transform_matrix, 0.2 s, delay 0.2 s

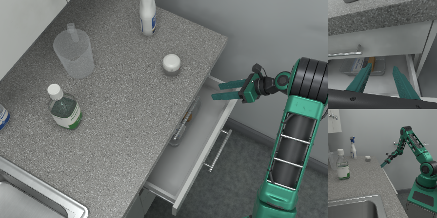R 828 -156 779, 41 67 -61, 66 -69 -31, 60. Camera 219 240 2054, 42 -12 -90, -27 -96 0
matrix: 0.628 0.659 0.414 0.828 0.275 -0.686 0.674 -0.156 0.728 -0.309 -0.612 0.779; gripper: 0.060

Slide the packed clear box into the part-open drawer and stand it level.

matrix: 0.628 0.661 0.410 0.809 0.275 -0.682 0.678 -0.176 0.728 -0.313 -0.610 0.807
